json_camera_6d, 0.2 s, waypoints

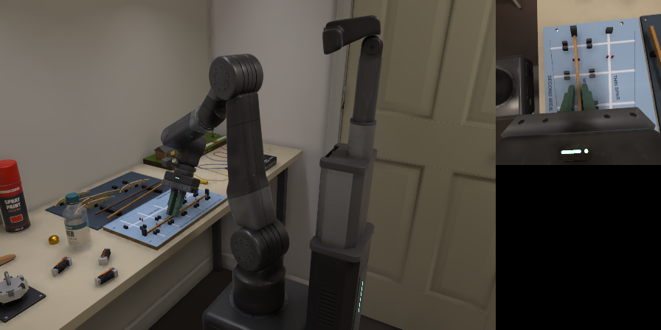R -236 148 1232, -26 96 -9, -87 -19 46, 13. Base. Camera 617, 1 -93 -37
{"arm": {"position": [-0.236, 0.148, 1.232], "rotation": [-0.428, -0.194, -0.883, -0.866, -0.191, 0.462], "gripper": 0.013}, "base": [0.000, 0.000, 0.000]}

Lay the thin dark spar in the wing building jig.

{"arm": {"position": [-0.241, 0.122, 1.225], "rotation": [-0.427, -0.194, -0.883, -0.866, -0.193, 0.461], "gripper": 0.013}, "base": [0.000, 0.000, 0.000]}
